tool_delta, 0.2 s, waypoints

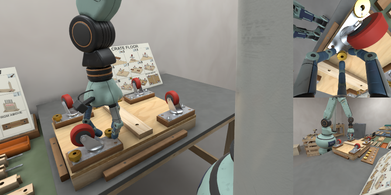R -117 255 386, 0 100 0, -68 0 73, 37, tips 0 -26 147, 23 13 147, -23 13 147. Base. Camera 352, -2 39 92, 100 5 0

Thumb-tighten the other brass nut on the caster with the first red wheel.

R500500500500500500494t500505500i496497500m505498500 B500500500
